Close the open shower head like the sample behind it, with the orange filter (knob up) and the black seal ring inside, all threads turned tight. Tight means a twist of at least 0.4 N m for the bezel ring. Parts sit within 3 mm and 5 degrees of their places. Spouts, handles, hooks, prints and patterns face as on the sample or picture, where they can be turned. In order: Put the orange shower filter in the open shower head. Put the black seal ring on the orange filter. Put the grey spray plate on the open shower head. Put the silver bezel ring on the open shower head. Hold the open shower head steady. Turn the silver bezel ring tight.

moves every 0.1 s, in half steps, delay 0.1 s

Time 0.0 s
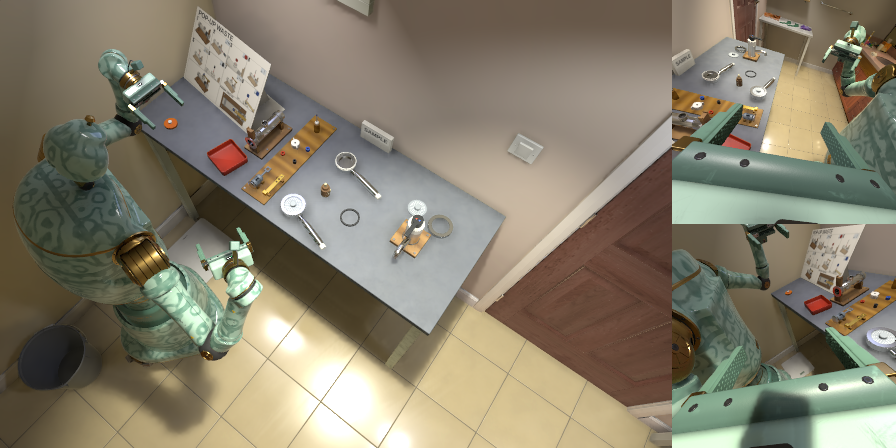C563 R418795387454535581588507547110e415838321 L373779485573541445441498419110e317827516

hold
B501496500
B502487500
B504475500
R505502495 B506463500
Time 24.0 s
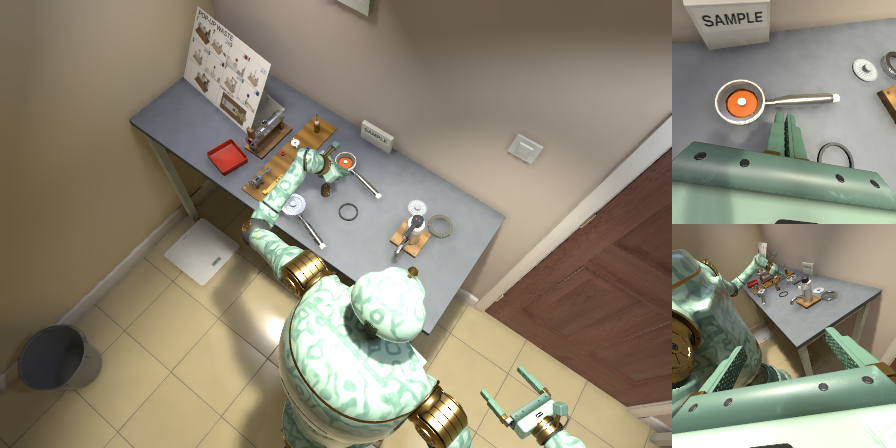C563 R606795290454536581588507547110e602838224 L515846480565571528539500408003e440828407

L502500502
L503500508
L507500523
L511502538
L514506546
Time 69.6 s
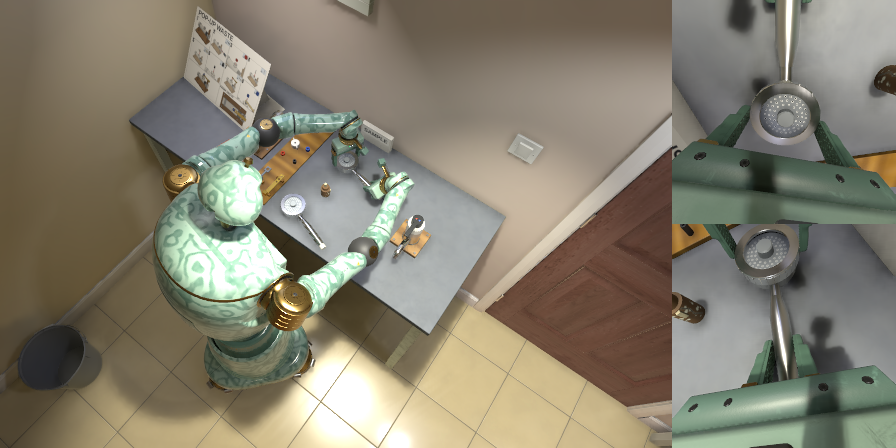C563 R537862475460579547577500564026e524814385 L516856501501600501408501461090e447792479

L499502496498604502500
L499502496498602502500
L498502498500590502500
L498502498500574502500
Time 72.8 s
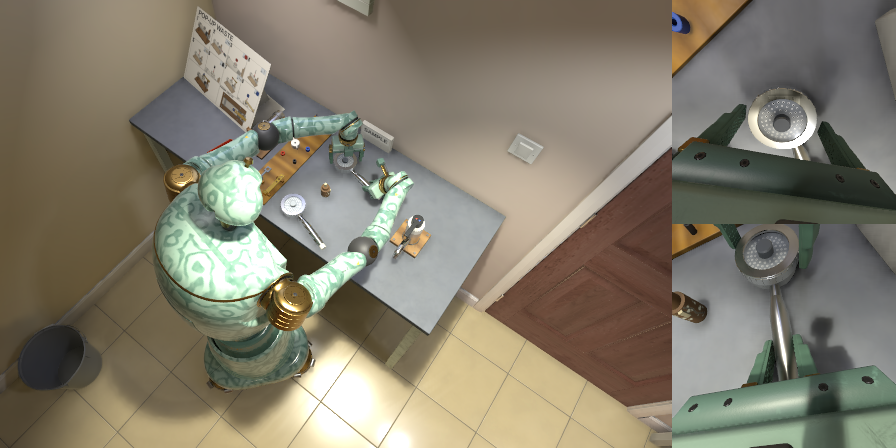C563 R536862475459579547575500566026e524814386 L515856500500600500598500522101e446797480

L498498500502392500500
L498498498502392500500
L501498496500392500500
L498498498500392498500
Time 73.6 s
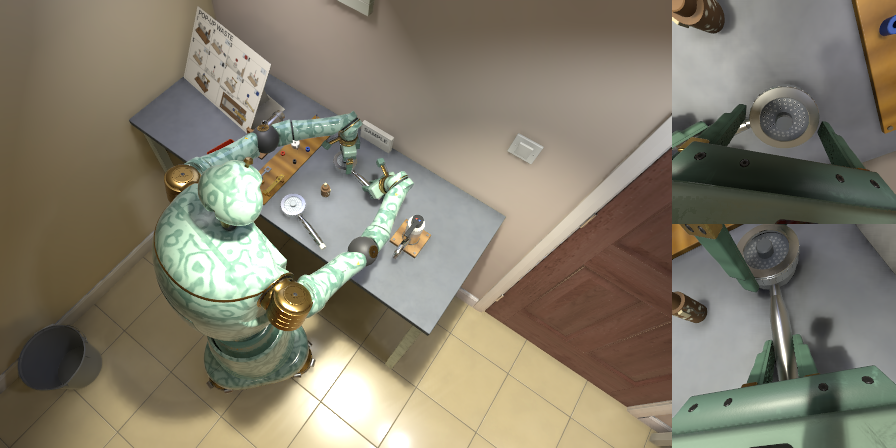C563 R536862475459579547575500566026e524814386 L515856500500600500472500596101e445800479

L498498500500458500500
L498498498500494500500
L500498498500530500500
L500500498498560500500
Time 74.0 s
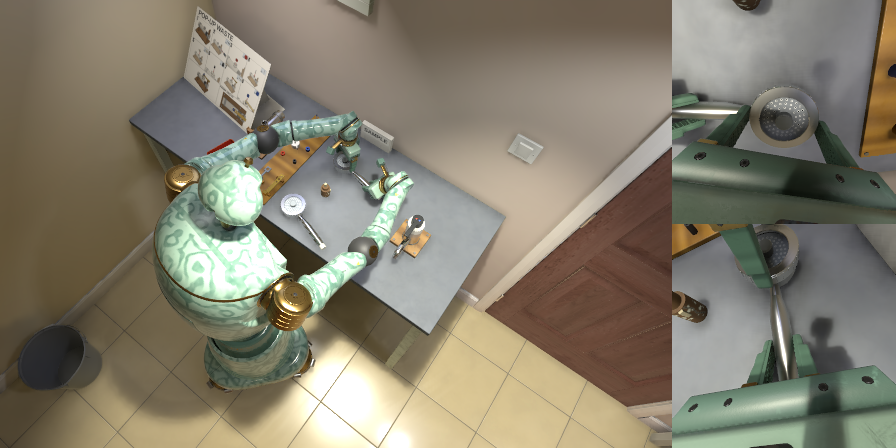C563 R536862475459579547575500566026e524814385 L515856500500600500452500588090e445801479

L500500498498586500500
L498500500498600500500
L498500500498604500500
L498500500498608502500
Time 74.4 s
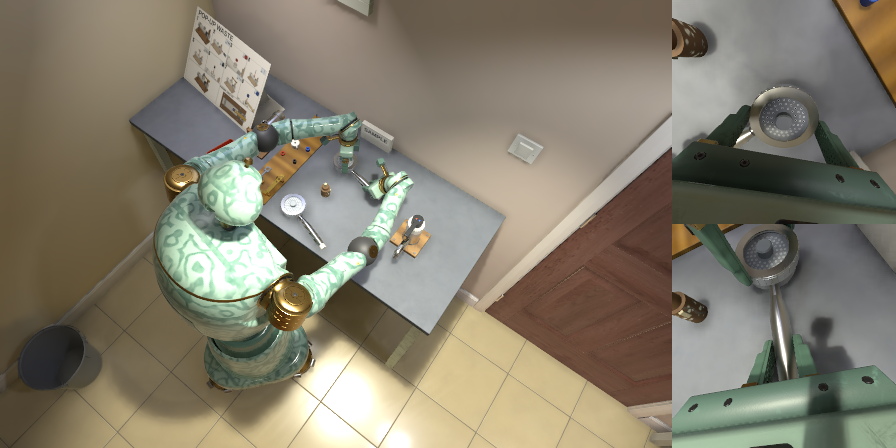C563 R536862475459579547576500566026e524814386 L515856500500600500517500599090e445799480

L498500500498606502500
R500498500500498498500 L498502500498606502500
L498502500498606502500
L498502500500608502500
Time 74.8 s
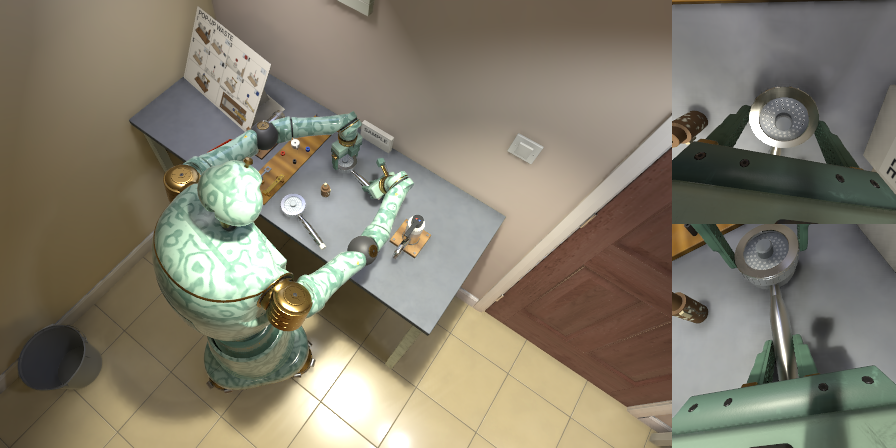C563 R536862475459579546576501565026e524814386 L515856499501600500584500555090e445797480

L498502500500608502500
L500502500500606502500
L500502500500606502500
L498502500500606502500
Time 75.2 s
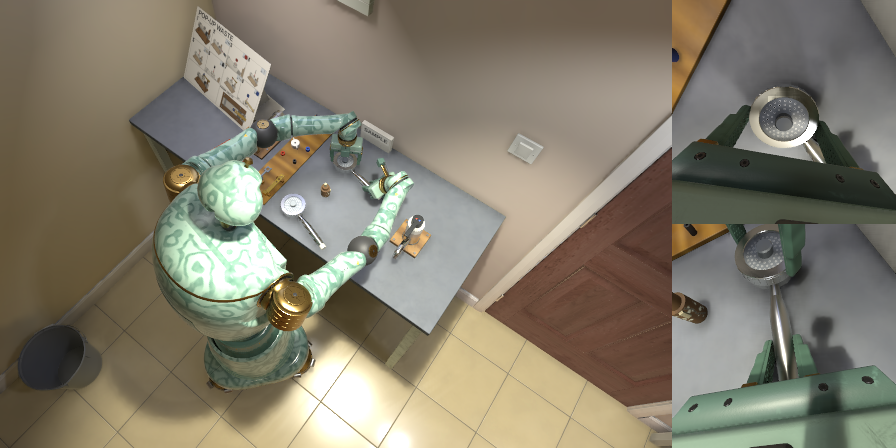C563 R536862475459579547576501565026e524814386 L515856500501600500597499477090e445795481

L498502500500608502500
L498502500502608502500
L500502500502606502500
L500502500502606502500
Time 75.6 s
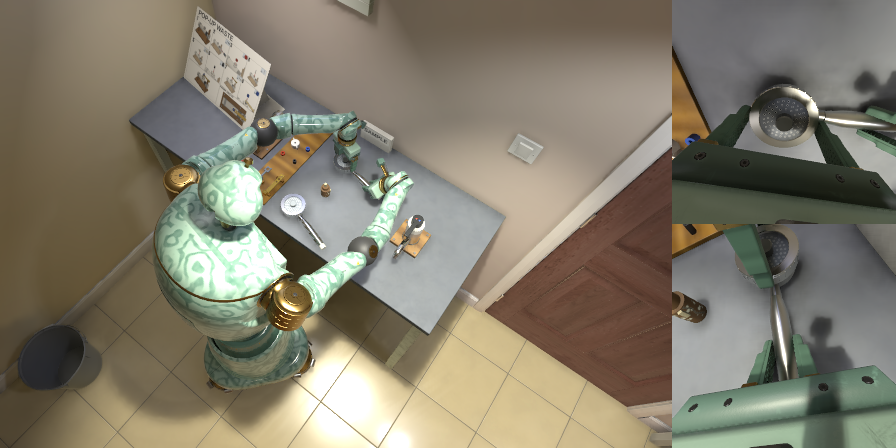C563 R536862475460579547576500566026e524814386 L515856500501600499549499413090e445794481

L500502498502608500500
L500502498502606500500
L500502498500606500500
L500502498500608500500
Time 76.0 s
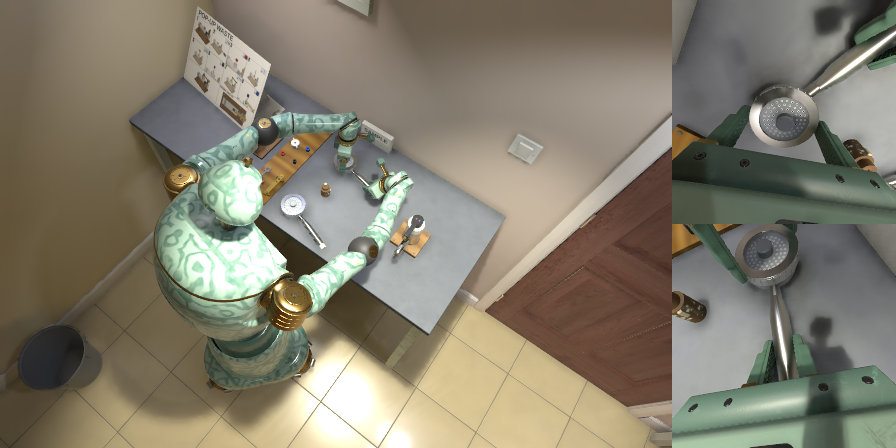C563 R536862475460579547575500566026e524814386 L515856500500600500470500405090e445792481

L500502498500608500500
L500502498500606500500
L501502496500606500500
L499502496498608500500
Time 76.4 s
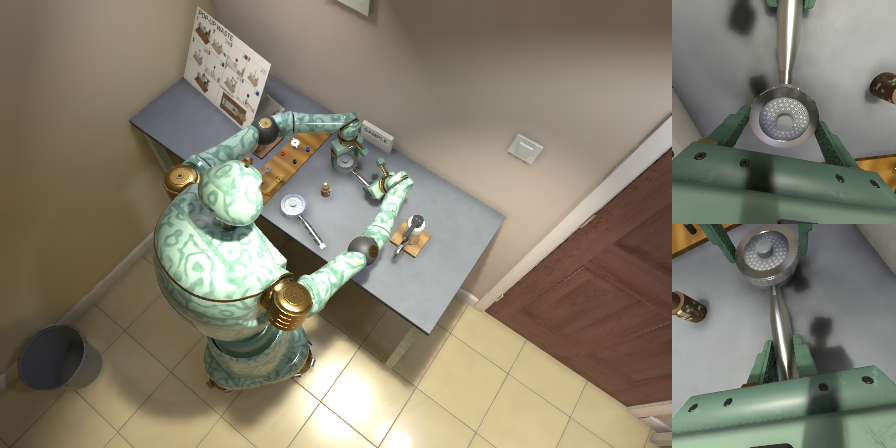C563 R536862475460579547575500566026e524814386 L515856500500600500415500448090e446791480

L499502496498608502500
L499502496498604502500
L498502498498594502500
L498502498500578502500
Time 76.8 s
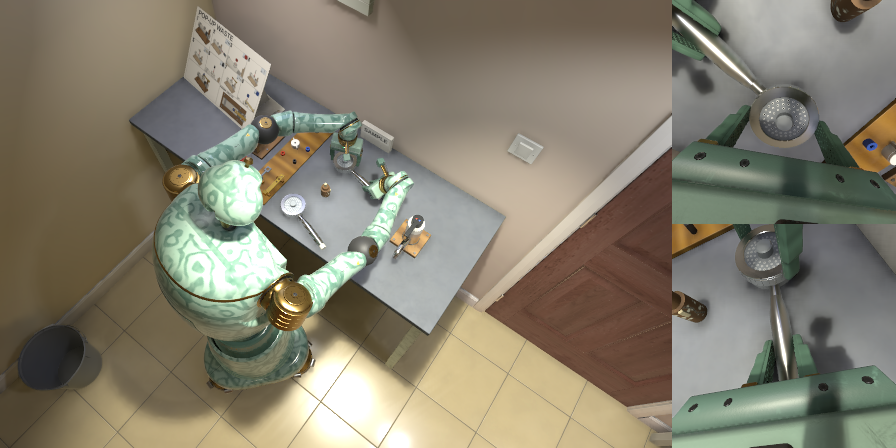C563 R536862475459579546575500566026e524814386 L515856500500600500406500535090e446789480

L498502498500548500500
L498502498500522500500
hold
hold
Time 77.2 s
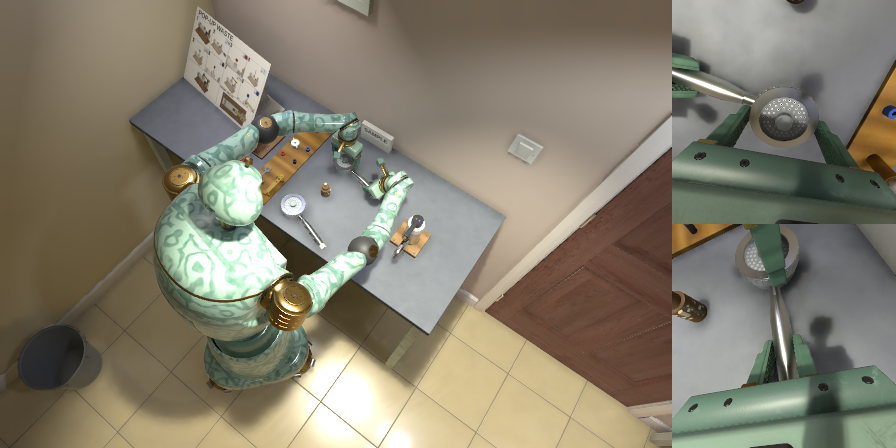C563 R536862475459579546575500566026e524814386 L515856500501600500422500562090e446789480

L498502498500498500511
L498502498500490500500
L498500498500466500500e498510502
L500498498500440500500
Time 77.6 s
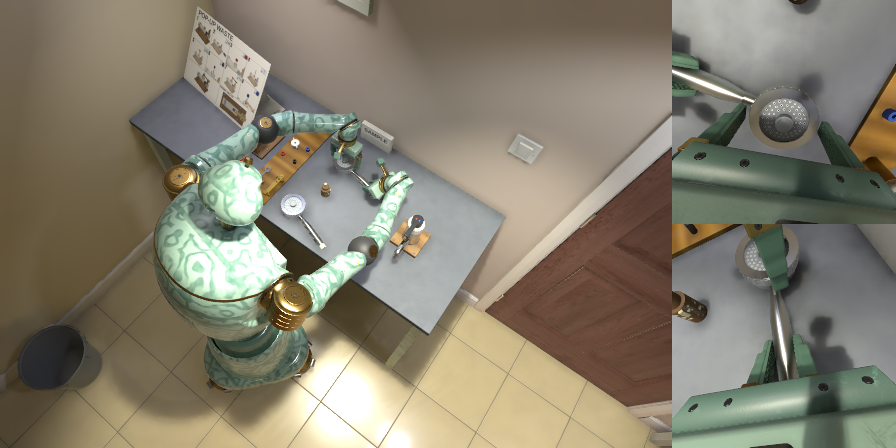C563 R536862475459579546575500566026e524814386 L515857500500600500420500560101e446789480

L500498498502416500500
L500498500502400500500
L498498500500394500500
L498498498500392500500
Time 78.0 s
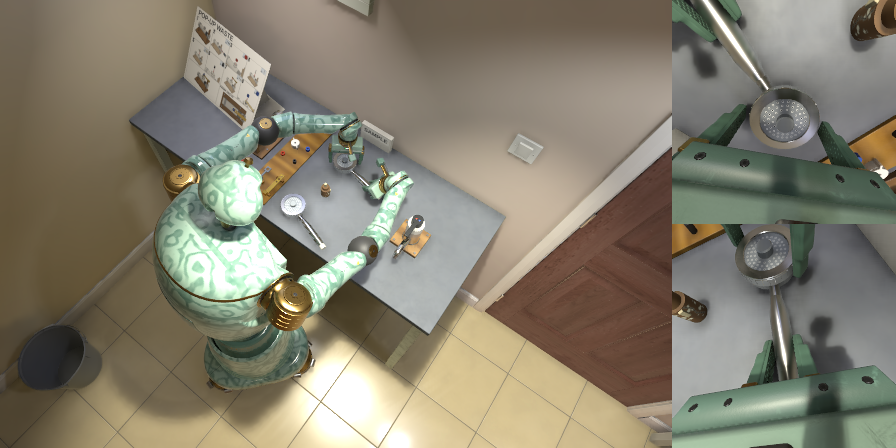C563 R536862475459579546575500566026e524814386 L515857500500600500400500494101e446791480

L500498498502394500500
L500500500502394500500
L498500500502394498500
L498498498502394498500
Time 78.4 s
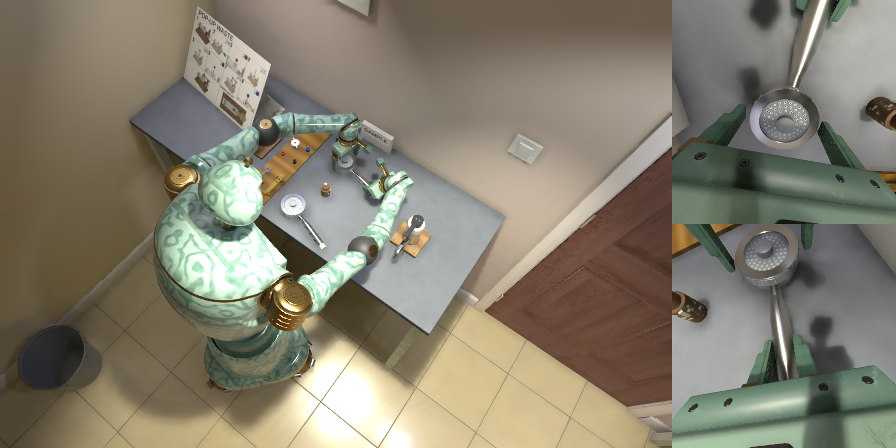C563 R536862475459579546575500566026e524814386 L515857500500600500436500423101e446792480

L498498498502392500500
L498498500500392500500
L500498500500392498500
L500498500502394500500
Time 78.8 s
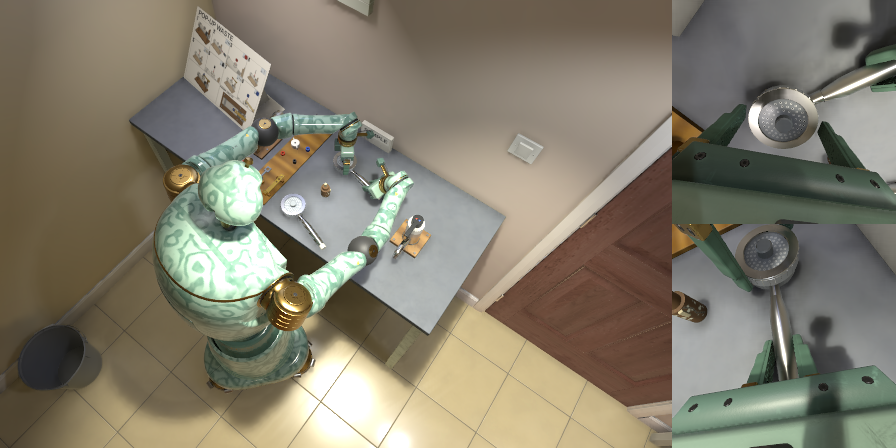C563 R536862475459579546575500566026e524814386 L515856500500600499513499401101e445793481

L498498498502392500500
L498498498502392500500
L498500500502392500500e498514500
L500500498500394498500
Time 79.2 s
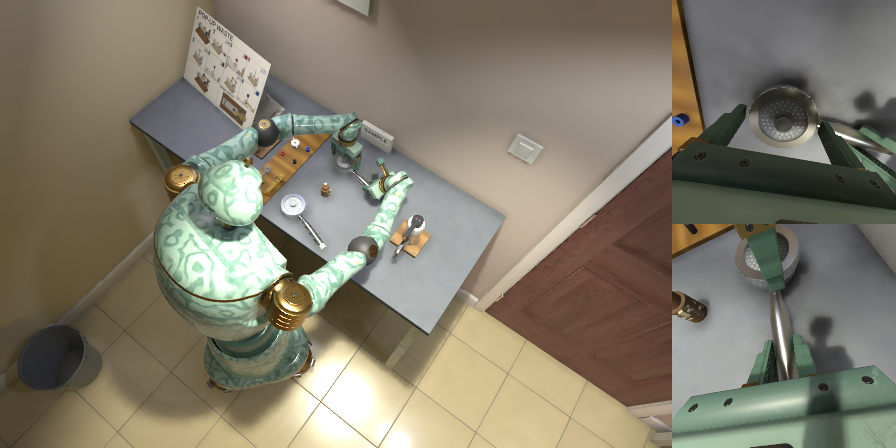C563 R536862475459579546575500566026e524814386 L515856500500600500581500442101e445793481

L500498500500394498500
L498498500502394500500
L498498498502394500500
L500498498500392500500
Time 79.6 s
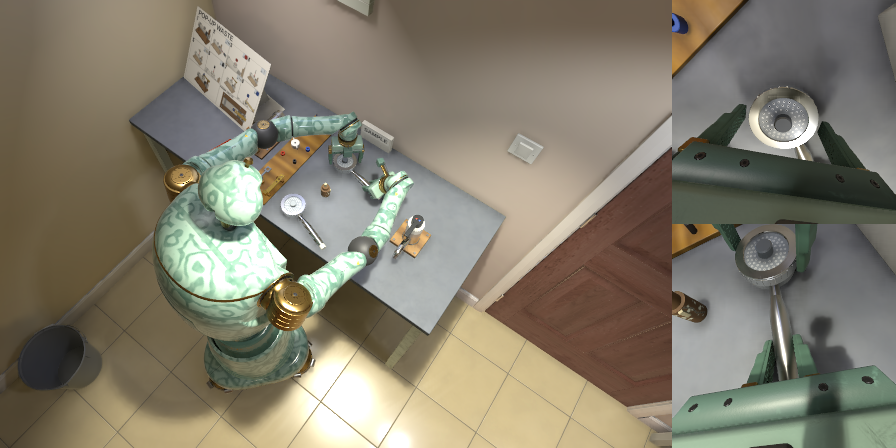C563 R536862475459579546575500566026e524814386 L515857499500600500598500520101e445796481

L500498500500392500500
L498500498502396500500
L498500498502406500500
L498498500500426500486
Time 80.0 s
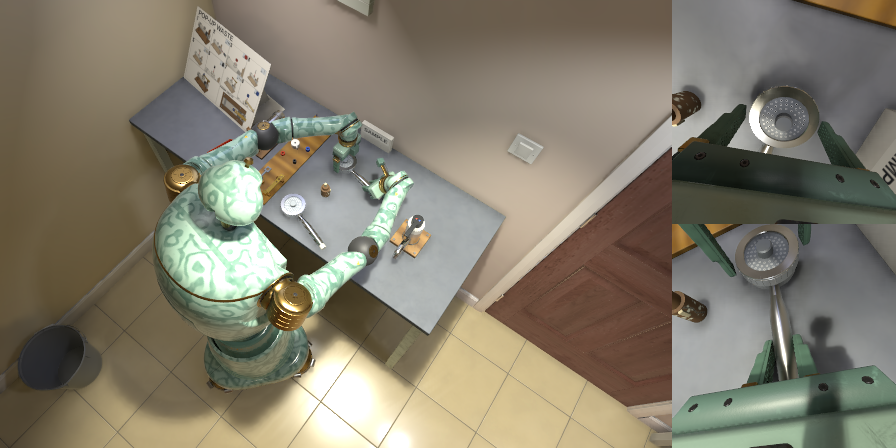C563 R536862475459579546575500566026e524814386 L515857499500600500554500584101e445797480

L498498500500460500500
L498498498500494500500
L498498498500530500500
L500498498500560500500
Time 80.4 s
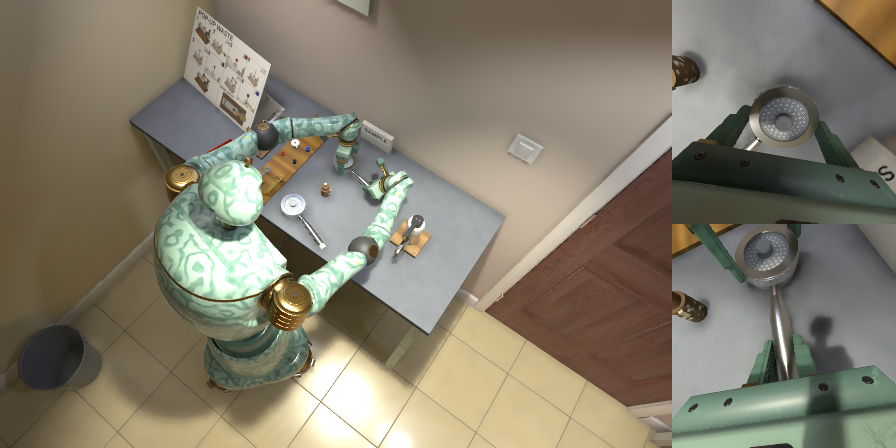C563 R536862475459579546575500566026e524814386 L515857499500600500535500594090e445798480

L500500498498586500500
L500500500498602500500
L498500500500606500500
L498500500500604500500
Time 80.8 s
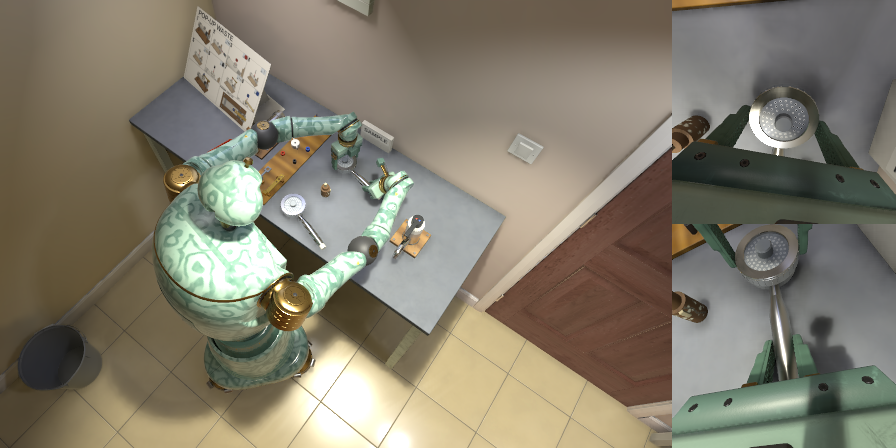C563 R536862475459579546575500566026e524814386 L515857499500600500586500551090e445797481

L498500500500594502500
L500500500500578502500
L500500500500550502500
L498500500500522500500
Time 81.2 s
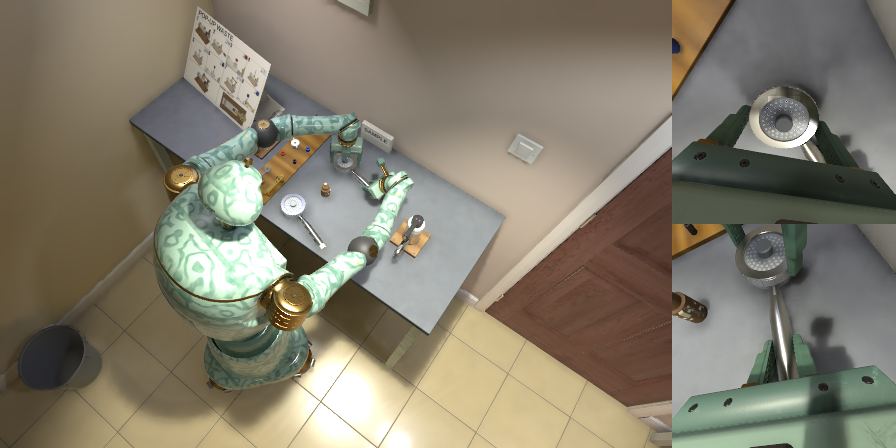C563 R536862475459579546576501565026e524814386 L515857499500600500599500488090e445795481

L498500498500508500500
L498500498500502502500
hold
hold
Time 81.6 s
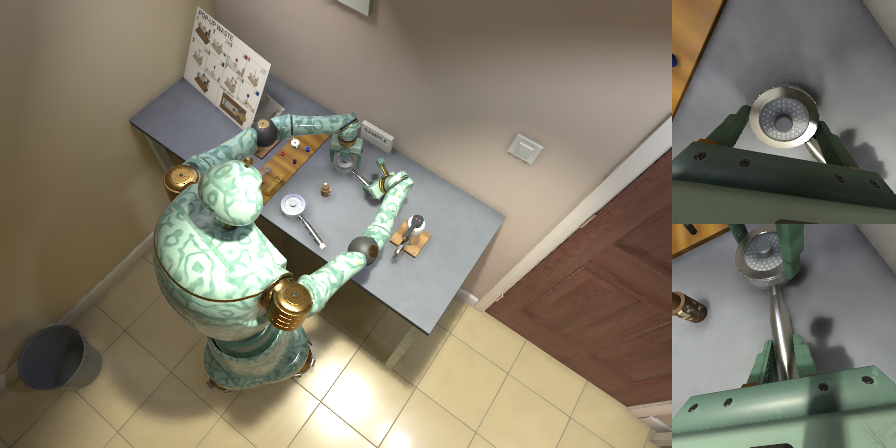C563 R536862475459579546575500566026e524814386 L515857499501600500598499482090e445795481

L498500498500532502500
L498500500500566502500
L498500500500588502500
L496500499500602502500
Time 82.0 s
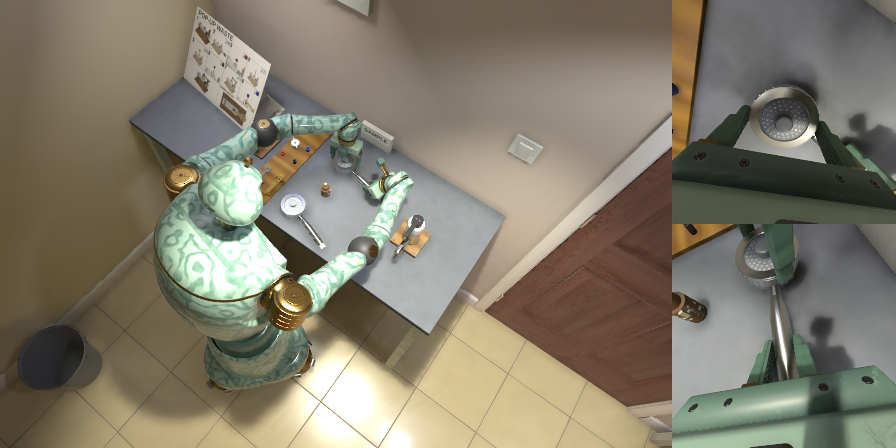C563 R536862475459579546576500566026e524814386 L515857499501600499587499451090e445794481

L496500499500606500500e500500500
L498500502500606500500
L498500502500594500500
L498500502502576500500
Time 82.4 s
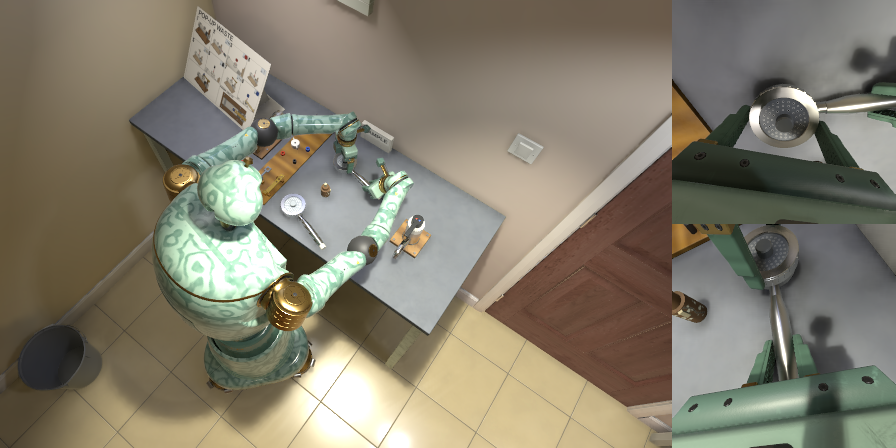C563 R536862475460579546575500566026e524814386 L514857500500600499526499403090e445793481

L498500502500550500500
L498500500500524500500
hold
hold
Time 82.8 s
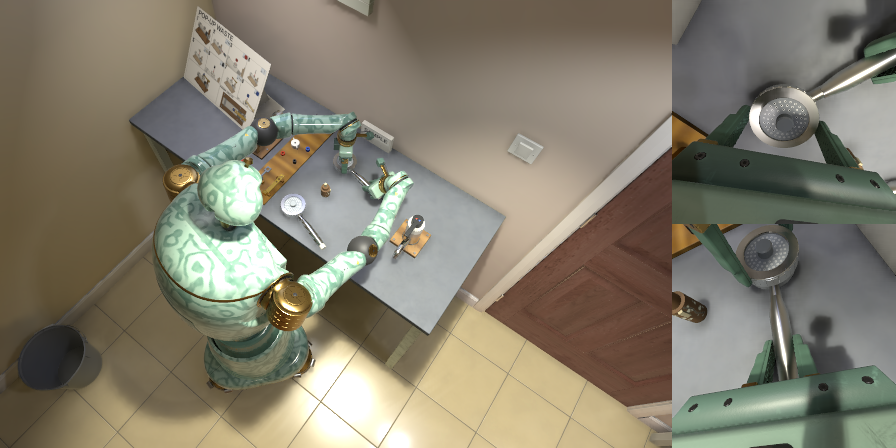C563 R536862475459579546575500566026e524814386 L514857500500600500495500400090e445793481

L498500500500532500500
L498500502500566500500
L498500502500588500500
L498500502500602500500
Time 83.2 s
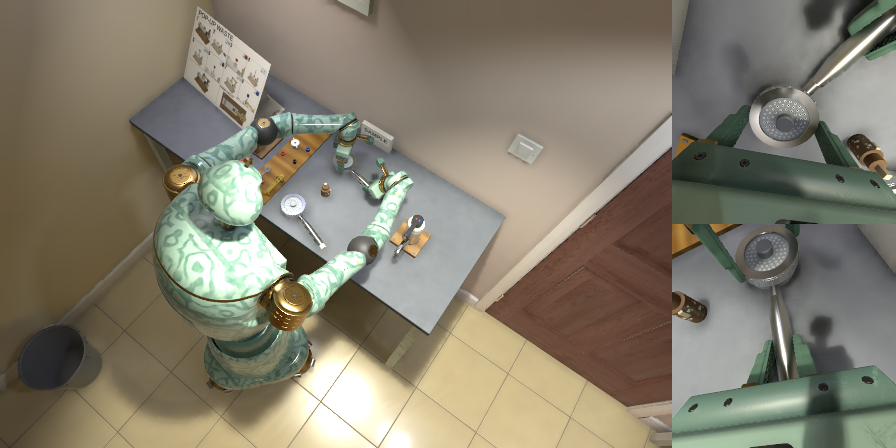C563 R536862475459579546575500566026e524814386 L514857500500600500462500407090e445792481

L498500502500608502500
L498498502500606502500
L497498504500594502500
L497498504498578502500
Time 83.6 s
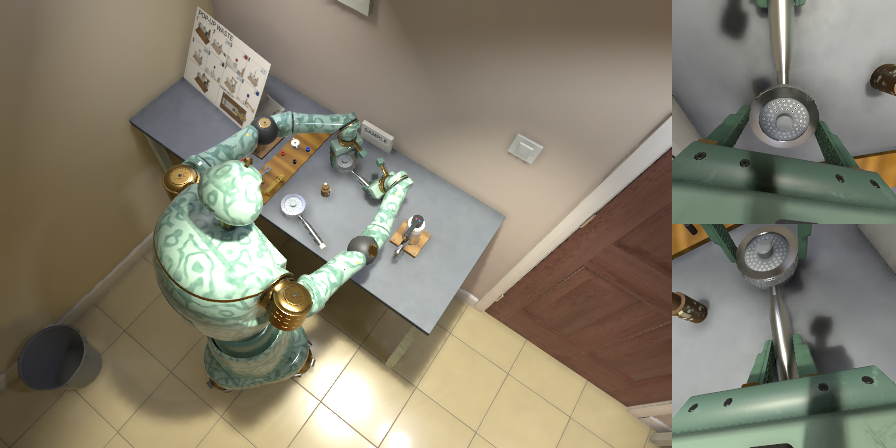C563 R536862475459579546575500566026e523814386 L514857500500600500411500454090e445791481

L498498502500550502500
L498500500500524500500
L499500496500512500500
hold
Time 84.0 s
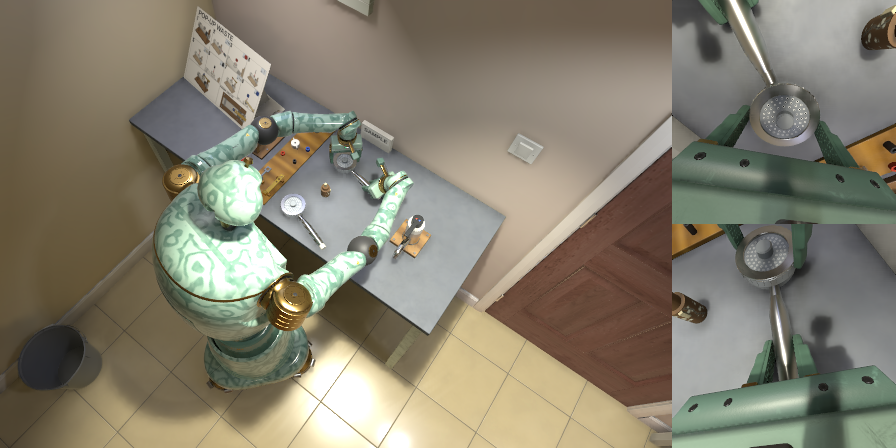C563 R536862475460579546576500566026e524814386 L514857501501600500400501490090e446790481

hold
L499500496500504502510
R500498498500498500510 L499500496500502502506
R500498498500500500506
hold
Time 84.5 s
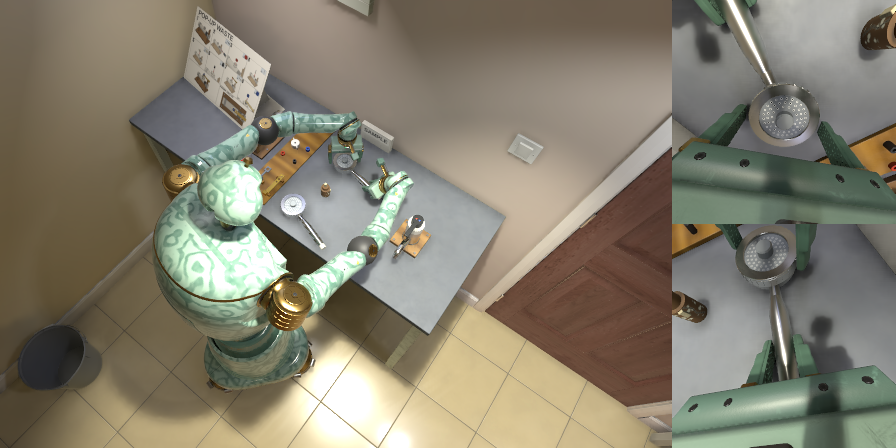C563 R536862475459579546575500566036e524814386 L514857501500600500400500491096e446791480

hold
R498500500
hold
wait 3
R498498500500500500514 L498494500500500498505
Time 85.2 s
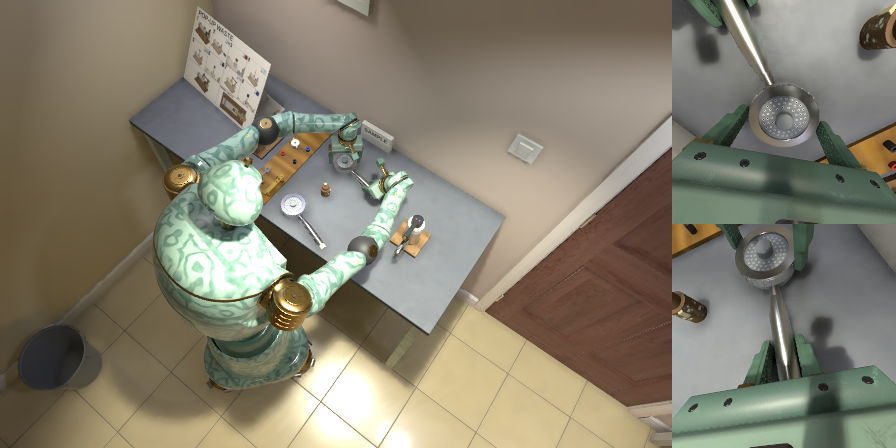C563 R536862475459579546575500566032e524814386 L514857500500600500400500492096e446790480

L498488500
R500494500 L496474499
R500488498 L490460499
R499474494 L472444496
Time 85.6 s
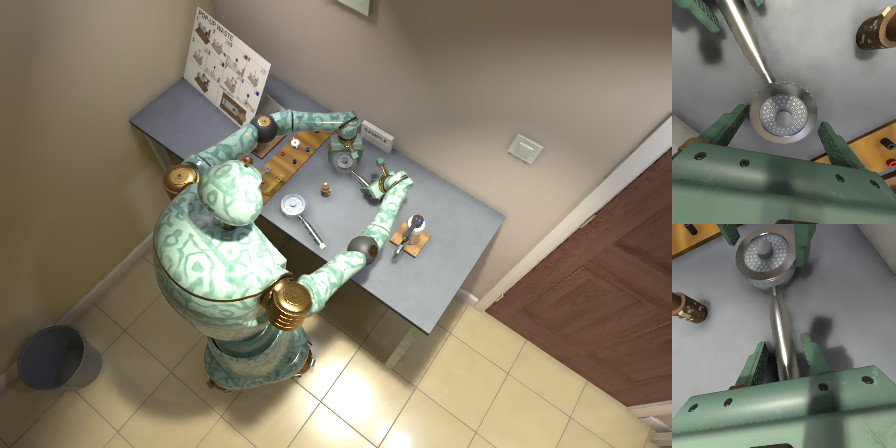C563 R536862475459579546575500566046e524814386 L514854500500600500400501492101e445789482

R499458490 L455436492e445462545
R496442471e528516459 L439440490
R495436451 L431448488
R493440434 L439460488
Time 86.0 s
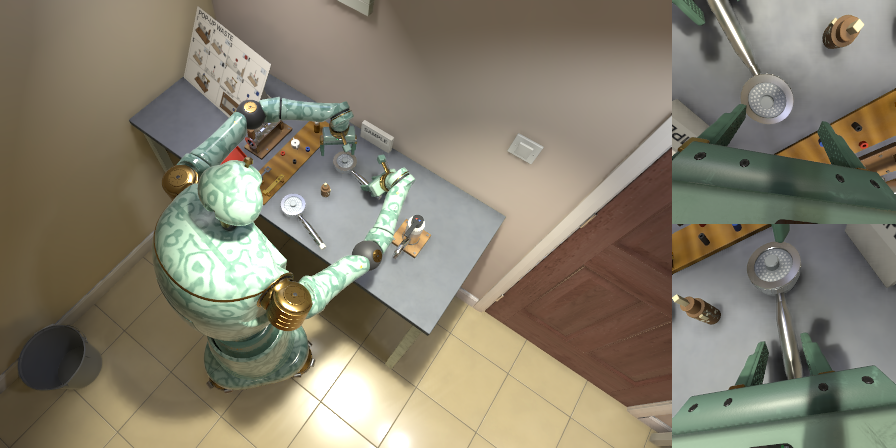C563 R536853472459579546575500566046e528815380 L505842499501600501400501492101e433781490

R492450428 L453476489
R493464436 L471488494
R495476451 L486494496
R496486471 L494496497
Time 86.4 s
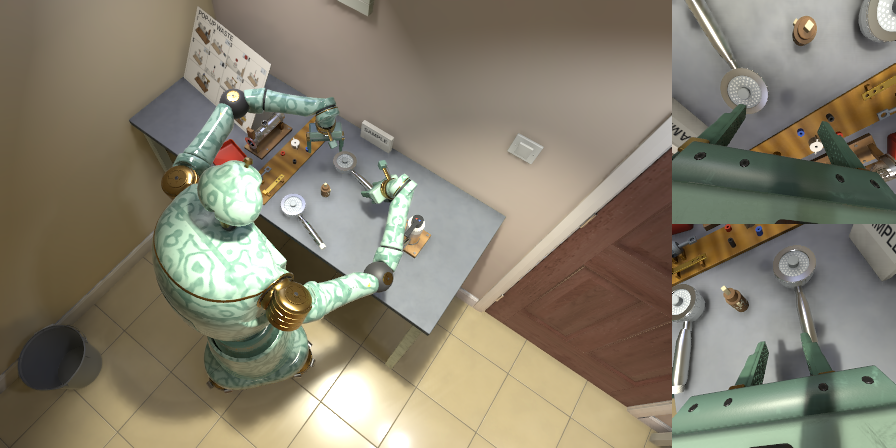C563 R534842458460579546575500566046e536819365 L495836497501600501400501492101e423776495

R498494486 L498498500
hold
R498498498500500500500
hold
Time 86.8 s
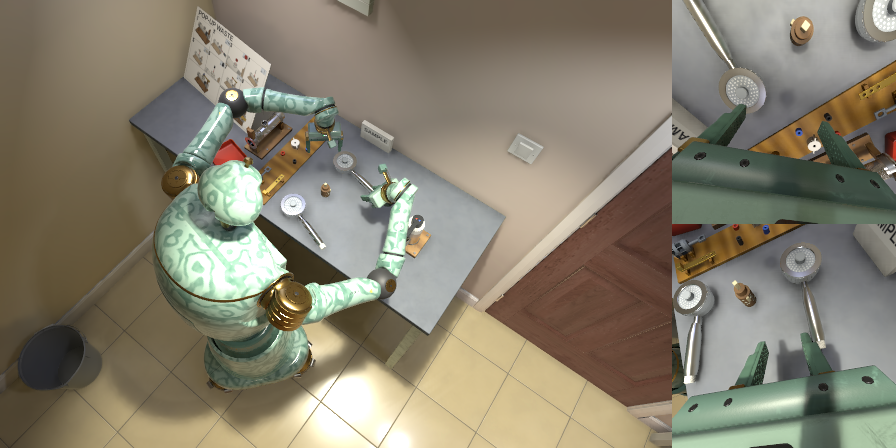C563 R534841453459579546575500566046e537820362 L494835497500600500400500492101e422776496

hold
hold
hold
hold
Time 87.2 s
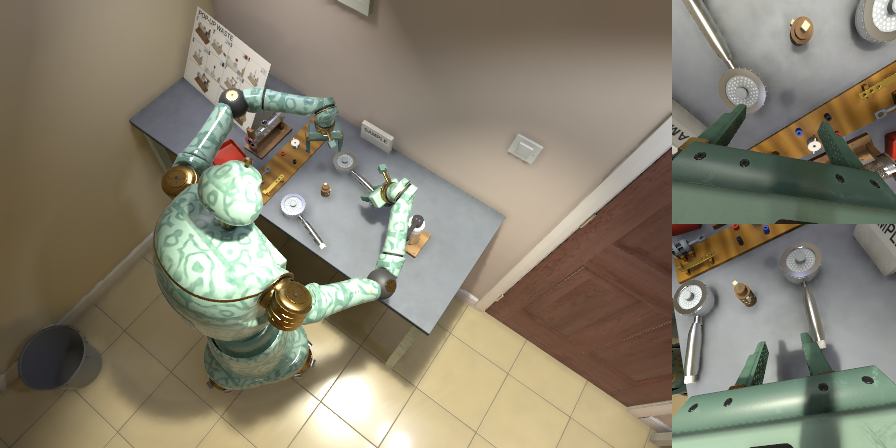C563 R534841453459579546575500566046e537820361 L494835497500600500400500492101e422776496

hold
hold
hold
hold
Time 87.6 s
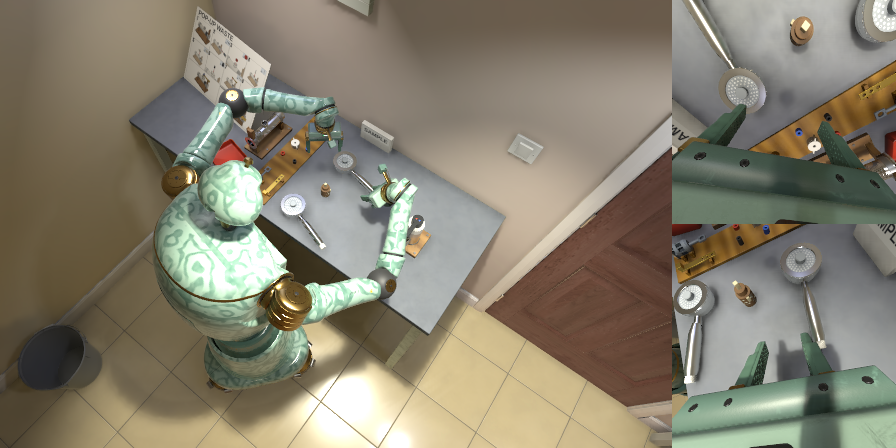C563 R534841453459579546575500566046e537820362 L494835497500600500400500492101e422776496

done
